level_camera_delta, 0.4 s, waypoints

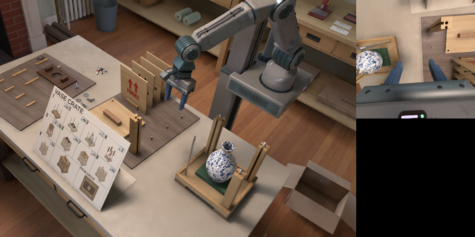R 85 779 885, -8 99 -8, -76 -1 65, 60. Base. Camera 1095, 9 70 71, 99 -13 0

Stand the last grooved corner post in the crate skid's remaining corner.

R366507498493502507501 B500500500
